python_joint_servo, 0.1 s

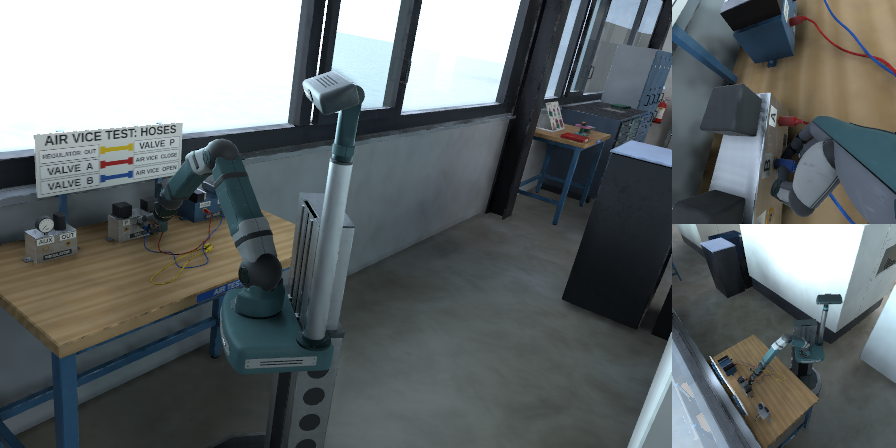R joints 63 36 99 7 116, 384 -589 39, 80 -38 -47, -60 -40 -69, 2, tips 15 35 106, 18 58 109, 6 45 62. Torso joints 544. Base. Camera 319 1305 861, -30 -88 -36, -95 27 15
arm.servo_j([1.102, 0.626, 1.728, 0.129, 2.033])
arm.gripper.move(0.002)
arm.move_thumb(0.015, 0.035, 0.106)
arm.move_index(0.018, 0.058, 0.109)
arm.move_middle(0.006, 0.045, 0.062)
torso.move(0.544)
base.move(0.000, 0.000, 0.000)

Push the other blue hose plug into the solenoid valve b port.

arm.servo_j([1.097, 0.642, 1.693, 0.136, 2.029])
arm.gripper.move(0.001)
arm.move_thumb(0.021, 0.058, 0.090)
arm.move_index(0.024, 0.034, 0.091)
arm.move_middle(0.006, 0.045, 0.063)
